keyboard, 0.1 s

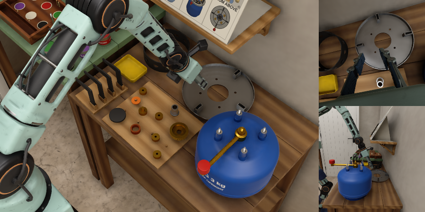R 93 1124 876, 31 89 34, 73 0 -68, 50. Camera 1214, -2 82 57, 100 2 0

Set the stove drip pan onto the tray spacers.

> d1 f4 w20 i1 l1
